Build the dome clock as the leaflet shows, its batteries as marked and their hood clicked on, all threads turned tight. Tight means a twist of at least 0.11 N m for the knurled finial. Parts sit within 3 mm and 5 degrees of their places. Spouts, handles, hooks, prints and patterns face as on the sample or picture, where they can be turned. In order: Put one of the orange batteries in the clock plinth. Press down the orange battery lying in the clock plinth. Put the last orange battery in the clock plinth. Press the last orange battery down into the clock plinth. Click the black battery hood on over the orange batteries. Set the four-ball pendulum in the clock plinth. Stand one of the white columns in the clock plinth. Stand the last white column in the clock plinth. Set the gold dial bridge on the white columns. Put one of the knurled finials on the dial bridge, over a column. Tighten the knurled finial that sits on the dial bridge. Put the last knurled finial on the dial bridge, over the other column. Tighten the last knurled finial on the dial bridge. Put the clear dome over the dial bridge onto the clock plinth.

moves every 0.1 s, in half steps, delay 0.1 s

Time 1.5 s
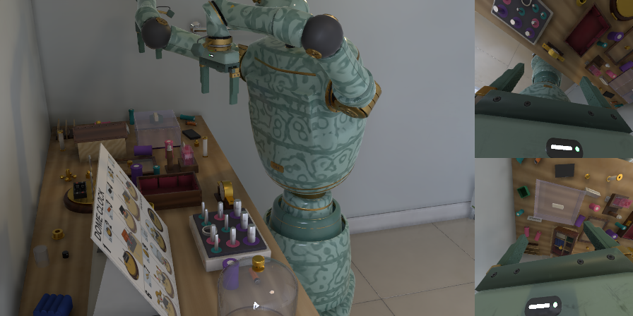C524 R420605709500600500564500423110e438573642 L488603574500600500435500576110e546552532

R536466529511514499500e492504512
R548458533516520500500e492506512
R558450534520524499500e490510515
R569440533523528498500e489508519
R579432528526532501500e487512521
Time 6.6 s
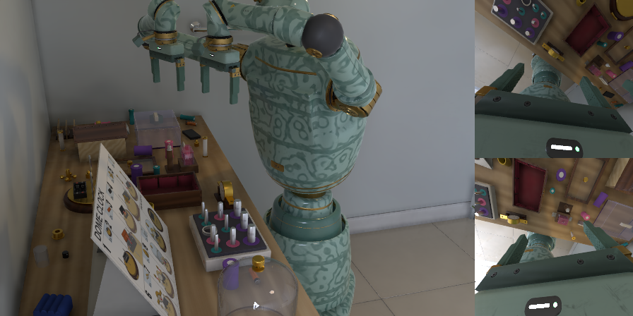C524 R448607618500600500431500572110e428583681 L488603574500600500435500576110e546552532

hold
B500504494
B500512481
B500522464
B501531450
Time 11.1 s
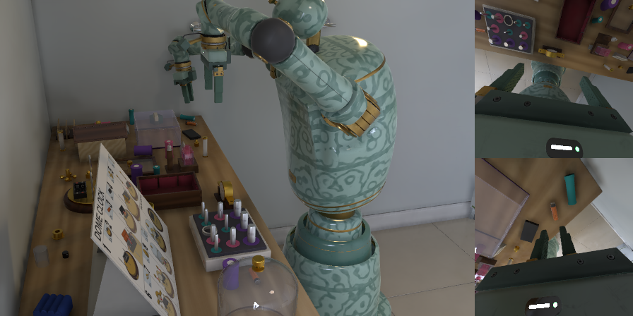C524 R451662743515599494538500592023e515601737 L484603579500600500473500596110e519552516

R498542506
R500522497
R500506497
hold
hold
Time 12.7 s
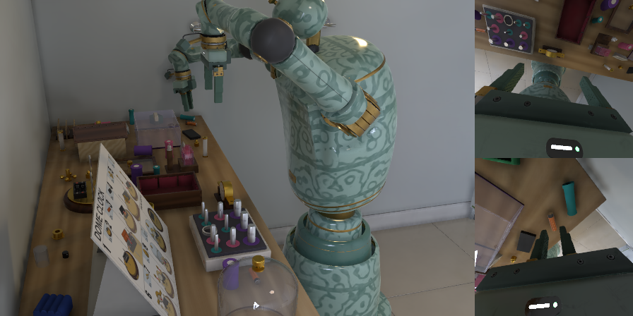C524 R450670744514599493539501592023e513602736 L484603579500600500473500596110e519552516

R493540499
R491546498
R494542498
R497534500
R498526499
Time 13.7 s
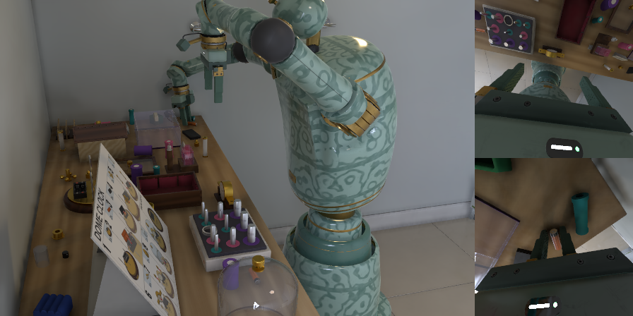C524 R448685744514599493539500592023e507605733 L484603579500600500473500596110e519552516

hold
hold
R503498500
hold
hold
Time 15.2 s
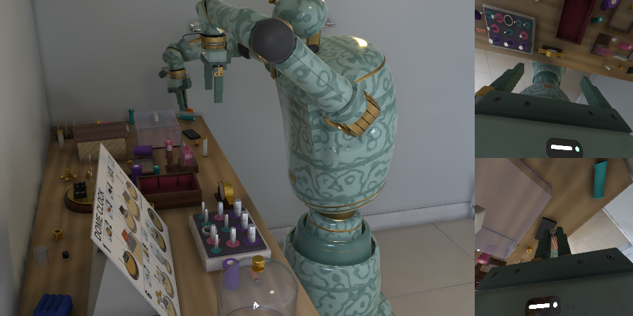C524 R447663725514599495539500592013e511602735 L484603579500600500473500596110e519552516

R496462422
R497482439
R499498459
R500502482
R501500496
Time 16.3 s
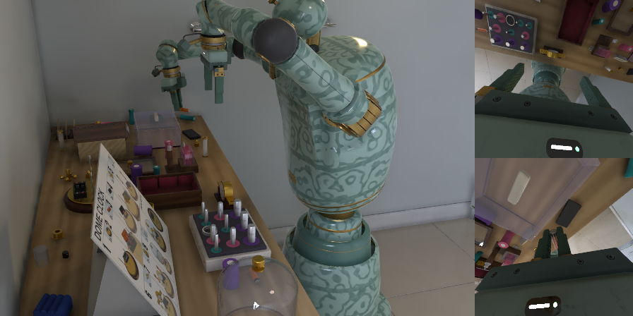C524 R443657705514599494537500593013e505601732 L484603576500600500471500596110e520552515

B513513552
B515516562
B516518569
B517519573
B517519575
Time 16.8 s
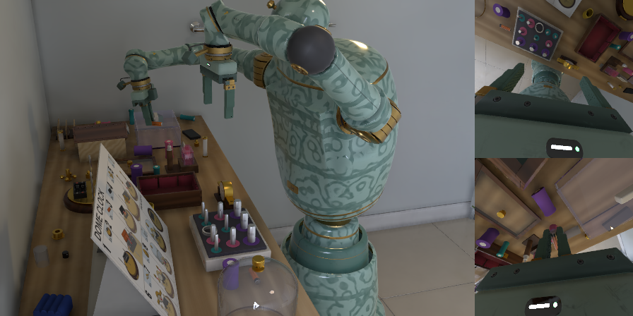C524 R421657662516599498516500599013e478601705 L489603546500600500451500587110e536552495

B517519575
B517518571
B516516564
B513514555
B510511545
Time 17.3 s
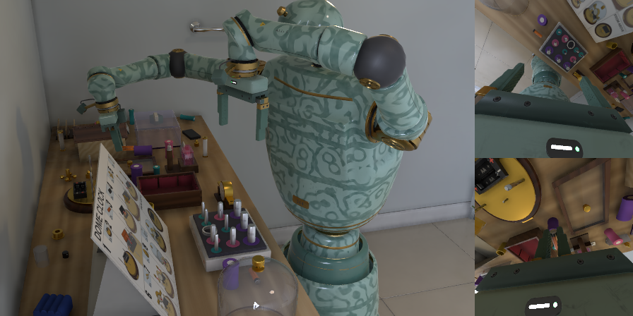C524 R408657607516599502490500599013e452601662 L505603512500600500430500571110e563552475

B507508531
B505504517
hold
hold
hold
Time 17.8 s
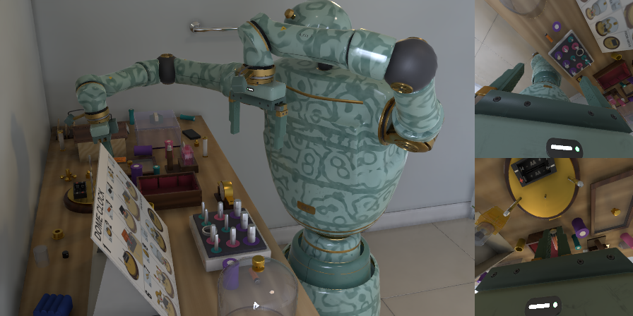C524 R407657589515599503482500598013e445601644 L511603502500600500424500566110e575552469

hold
hold
hold
hold
hold
R493492496499486502500
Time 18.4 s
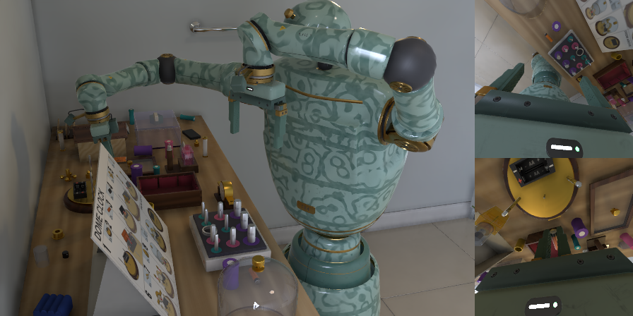C524 R407657590515599503482500598013e445601644 L511603503500600500425500566110e575552469

R484488491499468504500
R476492487498452506500
R472496484496440507500
R468500482496436507500
R466504481495436506500
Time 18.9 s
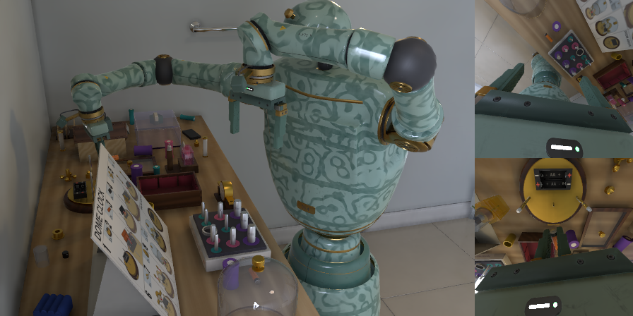C524 R402655587509599506446500584013e443601640 L511603503500600500425500566110e575552469

R466506481492434506500
R467508480492434506500
R469508478492434506500
R469510481492434503500
R469512481490434502500
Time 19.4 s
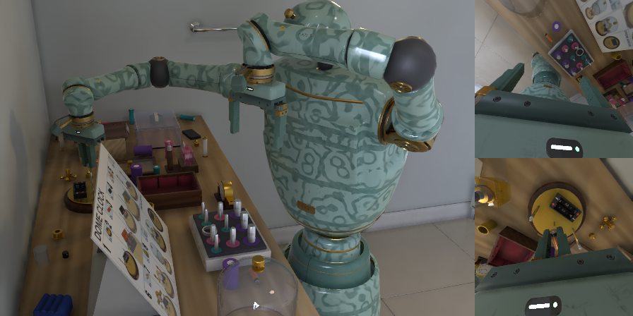C524 R392657581501600503407500537013e440601634 L511603503500600500425500566110e575552469

R470514479490436502500
R470518479490436502500
R472522481492438501500
R481526486494456500500
R490528494496474502500
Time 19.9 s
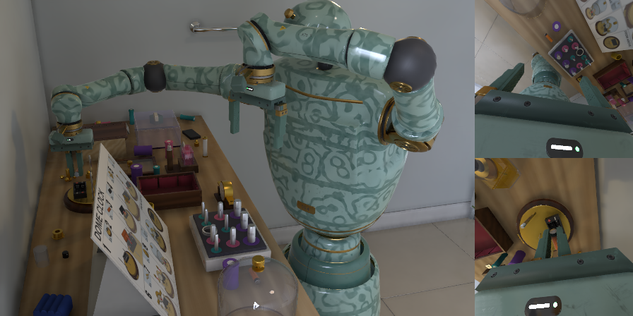C524 R385663576501600496402501481013e437603628 L511603503500600500425500566110e575552469

R497516497
R500504500
R500498500500500500500
hold
hold
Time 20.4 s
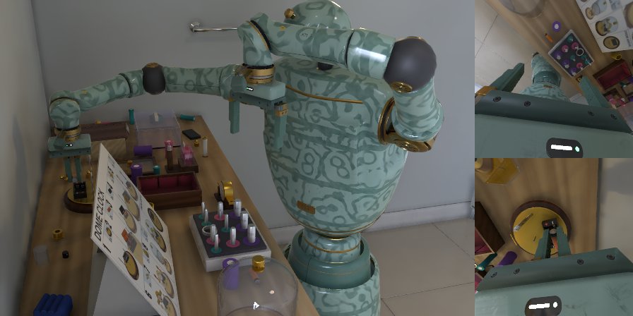C524 R384666575501600495404500473013e437604626 L511603503500600500425500566110e575552469

R502498501
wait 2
R512510505493498499500
R522522508489496498500
R523528510489494498500
R516528506491496498500
R508524507500498500500
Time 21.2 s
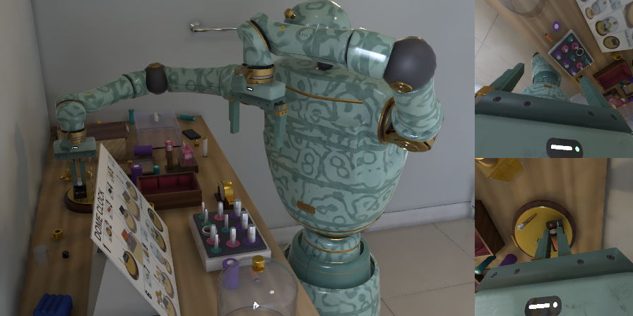C524 R387670577502599489404499471013e439605631 L511603503500600500425500566110e575552469

R499520510509500502500
R498514509515500505500
R499510507519500506500
R500504506515500505500
hold
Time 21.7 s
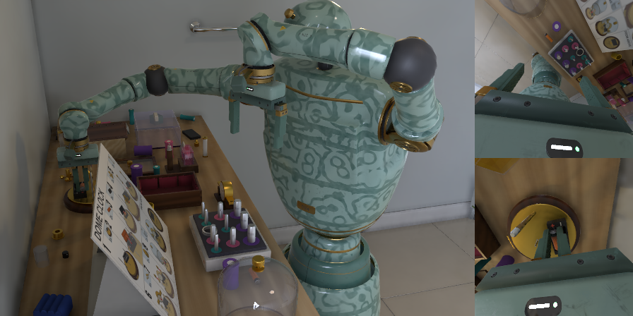C524 R387675578500600497405499470013e438606630 L511603502500600500424500566110e575552469

hold
R499502504500500500510
R499502504500500500506
R502500504
R502494504
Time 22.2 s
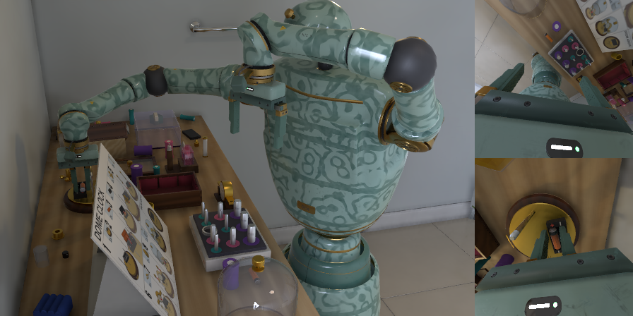C524 R387675578499600499405499470020e438606629 L511603503500600500425500566110e575552469

R502488501
R501482498e498488499
R500480500
R493488502
R490498505503500500500
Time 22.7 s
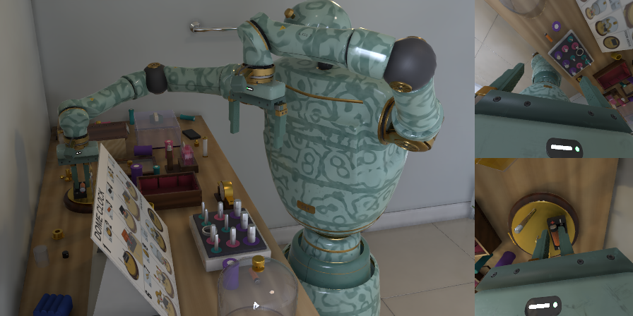C524 R387672579499600499405499470019e438605630 L511603503500600500425500566110e575552469

R493502502
R499500502
hold
R502498501500500500481
hold
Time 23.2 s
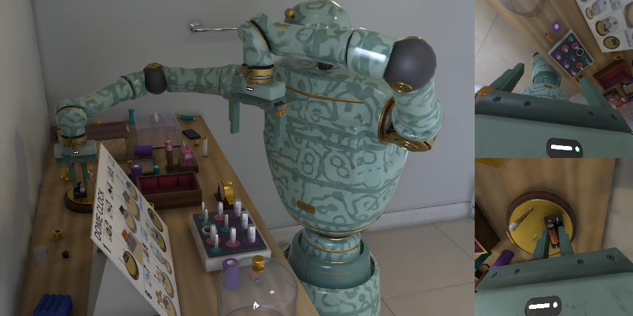C524 R386672579499600501405499470019e438605628 L511603503500600500425500566110e575552469

hold
hold
R500500500
R500508500
R500516503
R500516506
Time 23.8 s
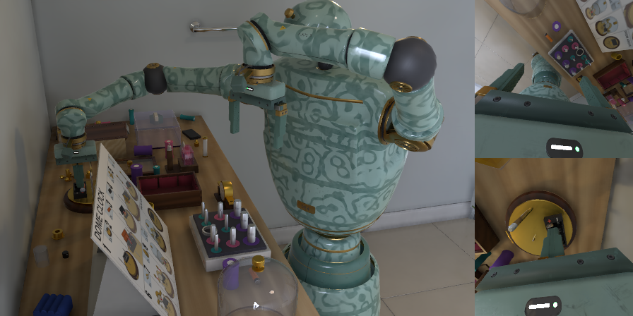C524 R386672579499600501405500470000e438605628 L511603503500600500425500566110e575552469

R498518509
R497520513
R496520517
R496522520
R496514517
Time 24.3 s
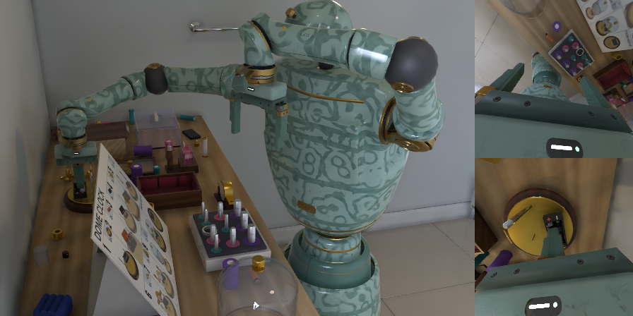C524 R385674581500600500405500470000e438605629 L511603503500600500424500566110e575552469

R496518517
R496516510
hold
hold
hold
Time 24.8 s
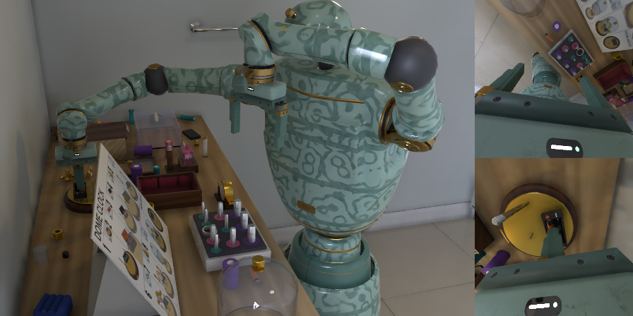C524 R385675582499600500405499470000e438606629 L511603502500600500424500566110e575552469

R498492509
R499472507
R513442498
R530424489
R546418484
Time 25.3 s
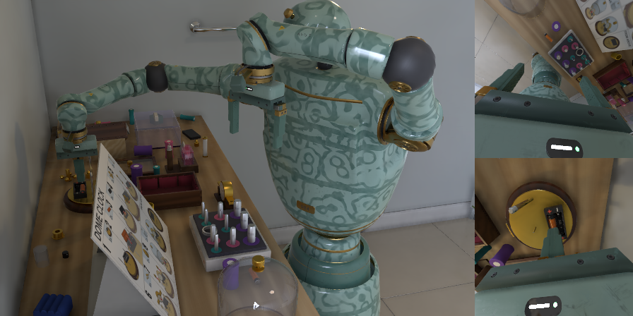C524 R386667583499600501405499470000e439604631 L511603503500600500425500566110e575552469

R557418480
R562420480
R565420477
R568422477
R568426477500500497500
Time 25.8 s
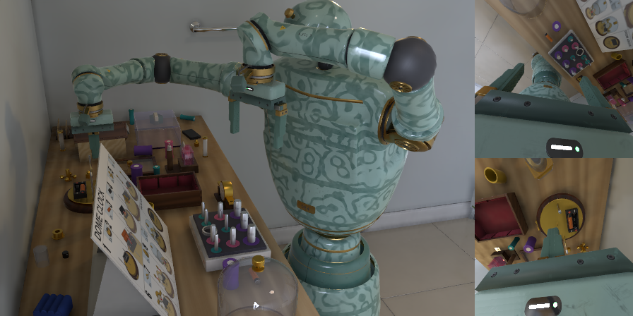C524 R400648578498600500405499470000e441599637 L511603503500600500425500566110e575552469

R571424477
R571426477
R572428475
R572432475
R571436477
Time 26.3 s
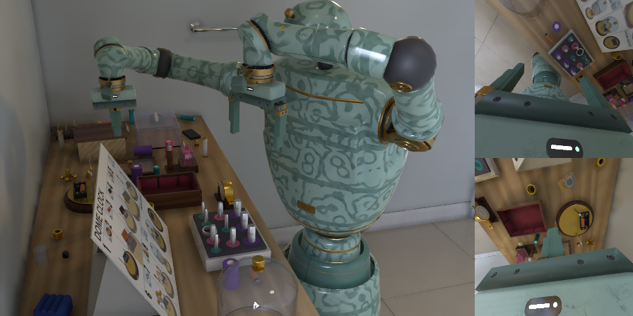C524 R420627571499600500405499470000e441595637 L511603503500600500425500566110e575552469

R569446478
R555466482
R540484487500500497500
R521494494
R507498498
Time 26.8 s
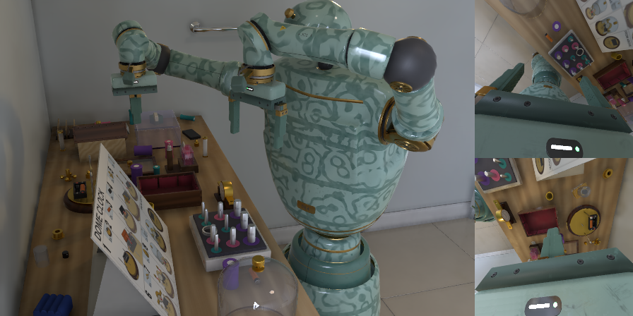C524 R434617566500600500405500470000e440591633 L511603503500600500425500566110e575552469

hold
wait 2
B499499495
B498497485
B496495474
B495493464
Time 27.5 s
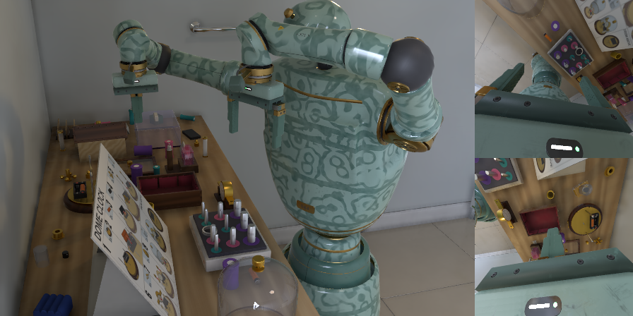C524 R434617569500600500404500472000e440591635 L509603504500600500426500567110e572552470

B493492454
B492490445
B491489438
B490488431
B488487426
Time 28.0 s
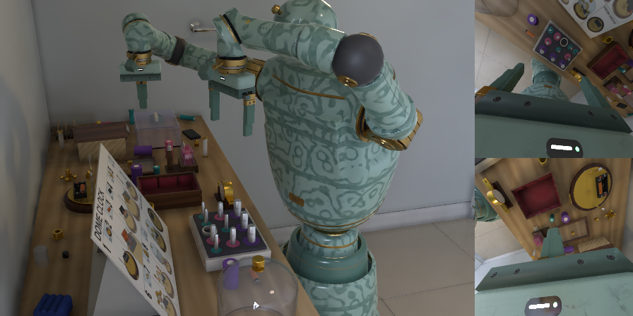C524 R433617596500600500401500487000e451591665 L497603521500600500437500578110e551552478

B488486423
B488486421
B488486420
B488486420
B488486423
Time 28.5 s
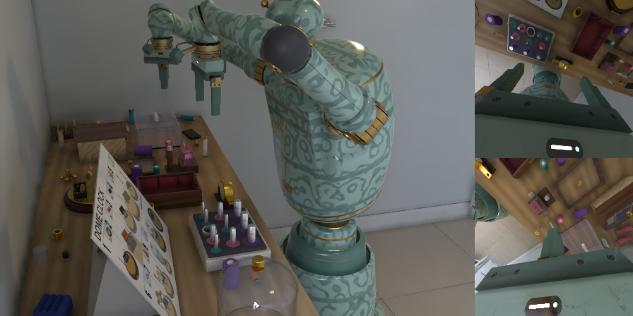C524 R443617650500600500402500518000e479591707 L481603558500600500464500593110e521552499

B488487427
B489488432
B491489439
B493490446
B494492457
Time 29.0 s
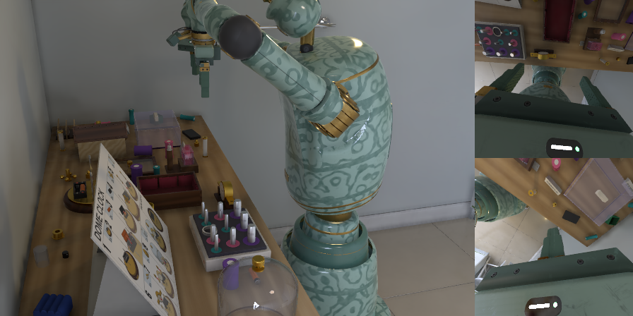C524 R465617692500600500410500544000e514591736 L477603593500600500490500600110e500552525

B495494466
B496496476
B498497486
hold
hold
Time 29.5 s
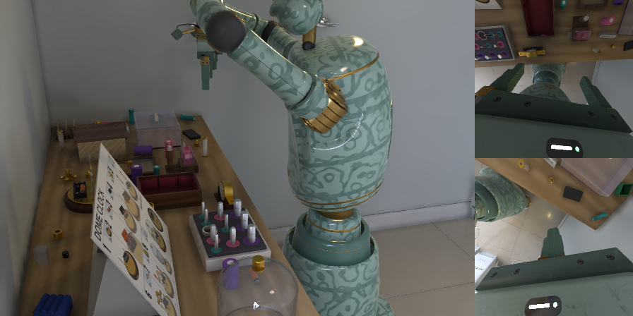C524 R477617708500600500416500554000e532591746 L478603609500600500502500600110e493552538

hold
hold
hold
hold
hold
L500498479500492500460
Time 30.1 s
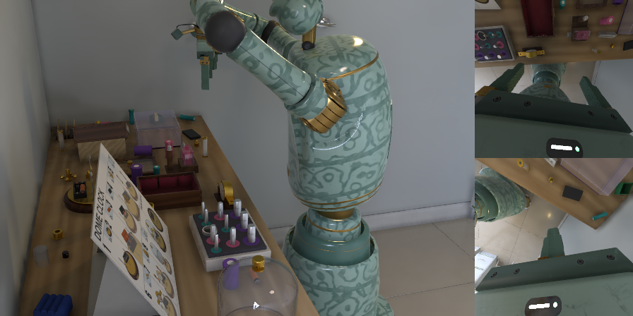C524 R477617708500600500416500554000e532591746 L478603609500600500502500600110e493552538

L498500456501482498460e506506460
L499510431500474497460e510514437
L500522415500466497460
L501528408500462497460
L505532403501460496489
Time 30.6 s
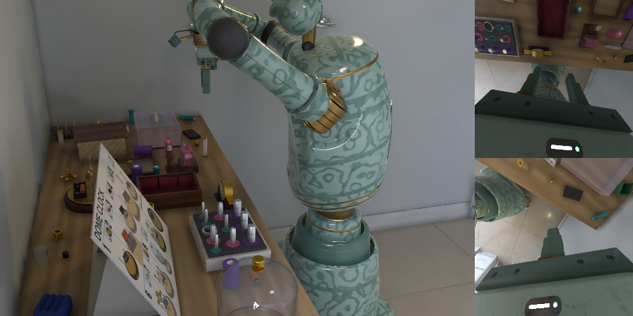C524 R477617708500600500416500554000e531591746 L478606595502600500484500599034e496554526

L508534406501462496500
L509536407500462497500
L511536409500462497500
L515538410500460497500
L518538409501460498500
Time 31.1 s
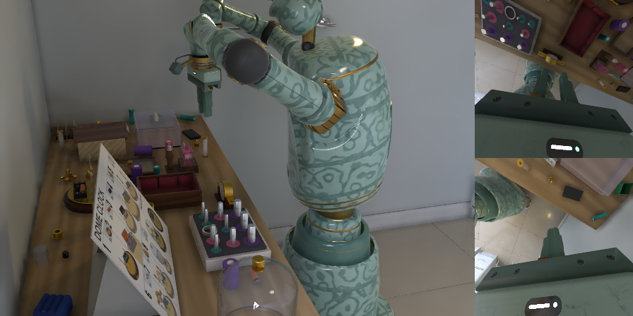C524 R477617708500600500416500554000e531591746 L479615570504600503450500586023e506561503

L519540411501462498500
L522540411501462496500
L524540412501460496500
L525542413501460498500
L529544414501462498500
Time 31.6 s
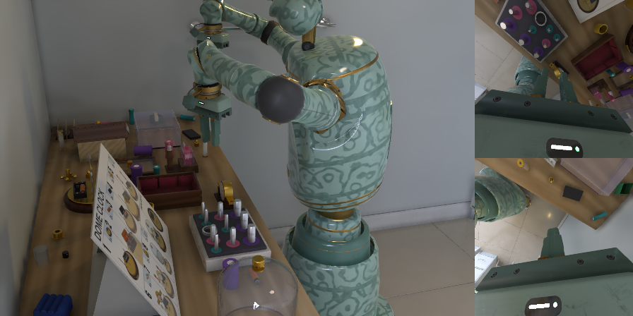C524 R477617708500600500416500554000e531591746 L485626547505600507422500562023e524576484

L532544414501462498500
L534544415501462498500
L537544415501460498500e589598480
L538546417501460498500e594584492
L544548416501462498500e604564503
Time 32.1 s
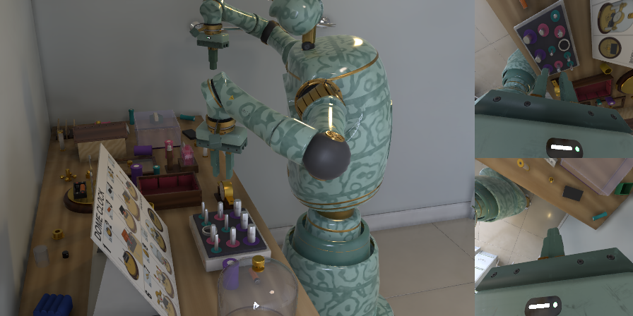C524 R477617708500600500416500554000e532591746 L493637527503599511406499534023e546601474

L545548417501462498500e603544513
L545548417501462498500e606526518
L548550417500460500500e607510524
L552554418500460500500e600512534
L551558423500464500500e583528538
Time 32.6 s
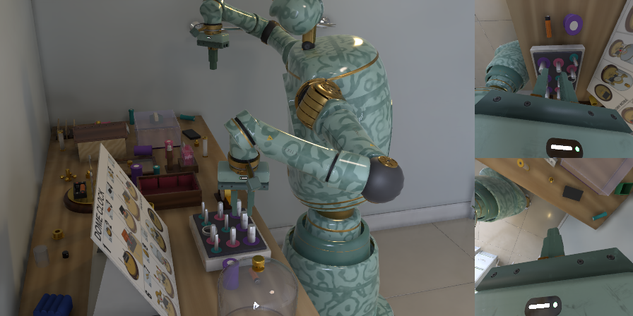C524 R477617708500600500416500554000e532591746 L506652503499599515400500495023e575612477

L541568440500472500500e559540536
L528574461500482500500e536540529
L513566482500492500500e520536520
L504546495e508528512
L501524498
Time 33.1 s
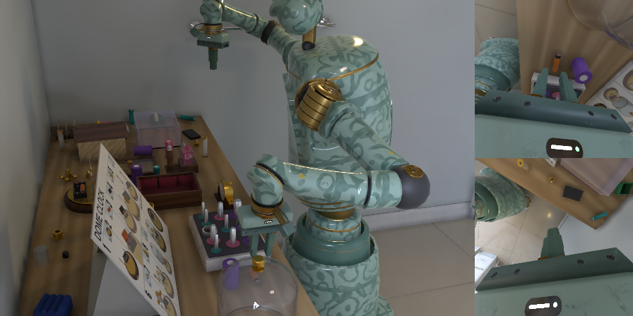C524 R477617708500600500416500554000e532591746 L515668490496599515404500473023e589621486

hold
hold
hold
hold
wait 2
L497518497500496500500
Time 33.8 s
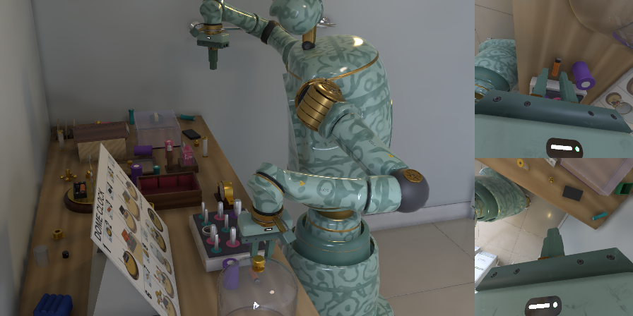C524 R477617708500600500416500554000e532591746 L515673490496599515404500473023e590623486

L494536495500494500500
L495544493500494500500e495522506
L497542495500494500500e498526509
L497536497e498524509
L498528499
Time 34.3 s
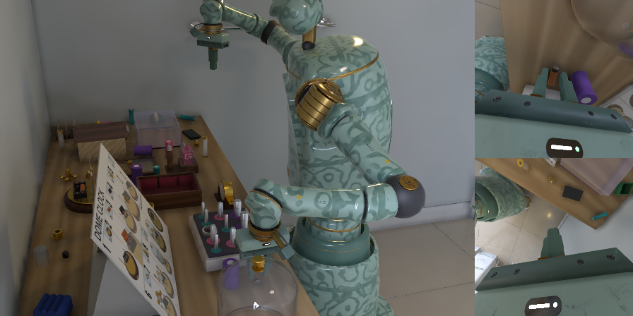C524 R477617708500600500416500554000e532591746 L514682488495599515405500468023e589627487

L500514500
hold
L501500498
L501500498500500500477
hold
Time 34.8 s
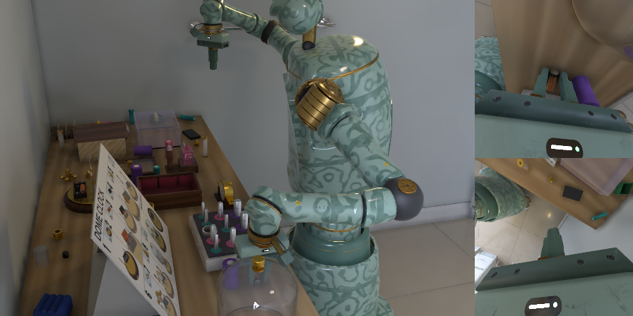C524 R477617708500600500416500554000e532591746 L514685488495599515405500468021e588629488

hold
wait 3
L502480501
L502460501e501482493
L502438501e499472489
L500420500500500500500e496458483
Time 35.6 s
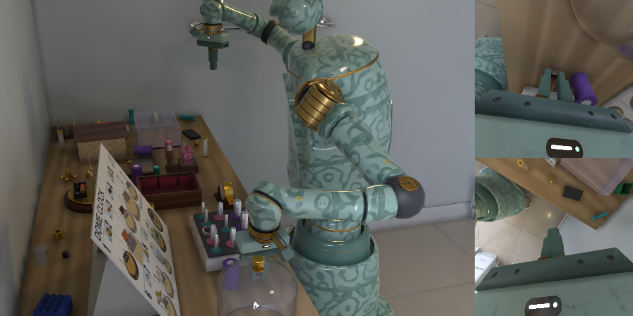C524 R477617708500600500416500554000e532591746 L514681488495599515405500468013e589627487

L500408500e497452482
L502406501e496452483
L500422503e495460485
L502444501e495462490
L500472500
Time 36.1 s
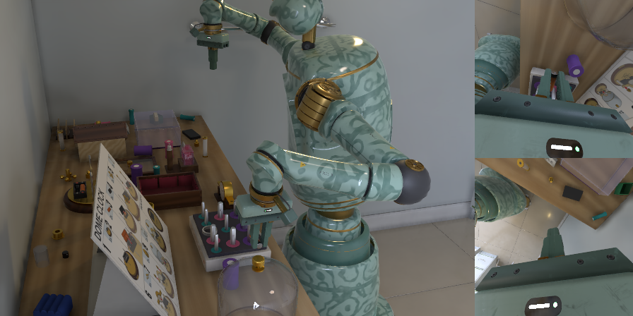C524 R477617708500600500416500554000e532591746 L514659488495599514405500468013e588616484

hold
hold
hold
hold
B500500495
B501501485
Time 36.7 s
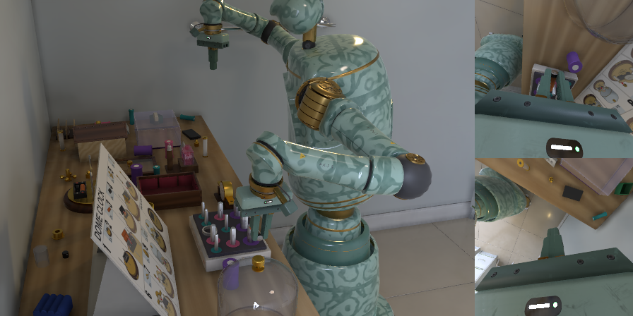C524 R477617708500600500416500554000e532590746 L514655488495599515405500468013e588613483

B502502474
B502502463
B503502454
B504503445
B504503438
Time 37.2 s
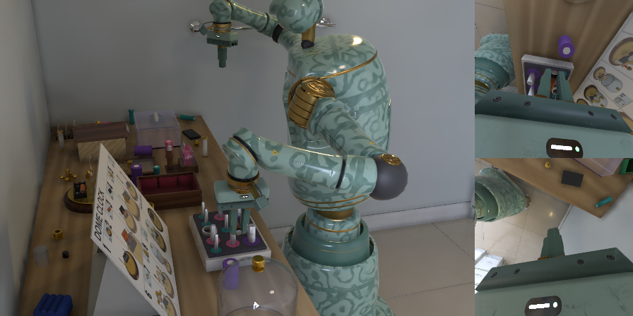C524 R487617718500600500422500563000e546590750 L500655496497599515402500478013e573613482

B504503432
B505504426
B505504423
B505504421
B505504419
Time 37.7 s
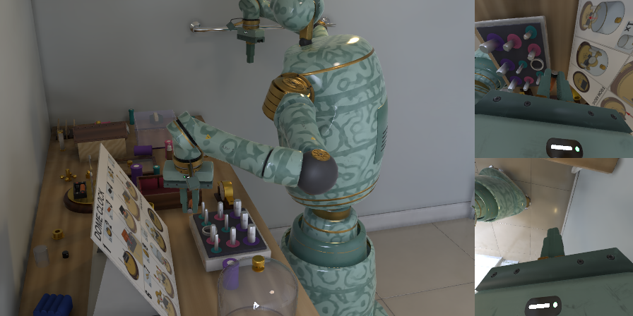C524 R515617737500600500441500581000e580590753 L471655519501599515400500504013e537613487

B506504419
B505504424
B505504427
B504503431
B504503438
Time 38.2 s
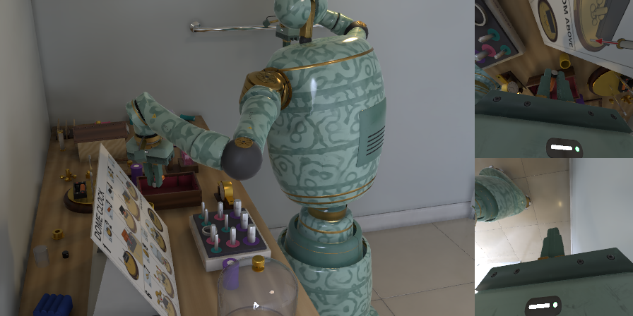C524 R551617749500600500467500594000e618590746 L445655553505599515406500533013e500613503

B504503447
B503503455
B502502465
B502501474
B501500485
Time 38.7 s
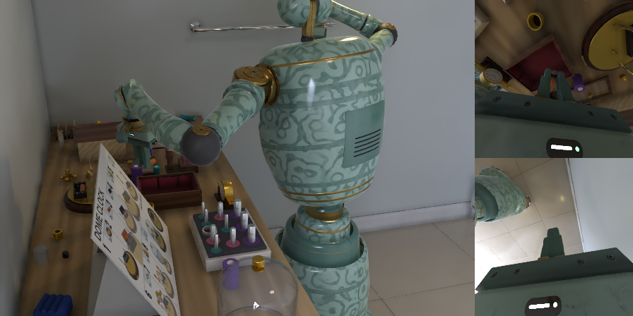C524 R576617751500600500485500599000e641590735 L435655578508599513414500550013e479613519

hold
hold
hold
hold
hold
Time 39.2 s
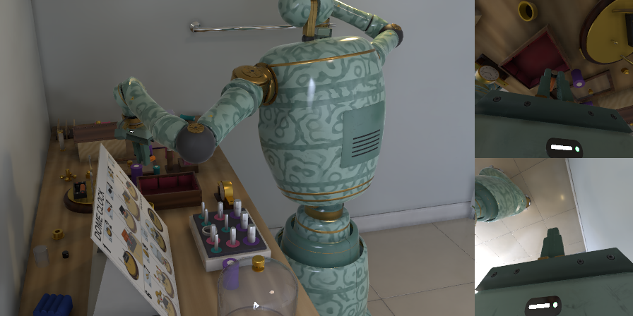C524 R579617750500600500488500599000e644590733 L434655582508599513415500552013e477613522

hold
L489490501499514502500
L477482502499528502500
L465484504497544503500e457494519
L455490506496556505500e451496526
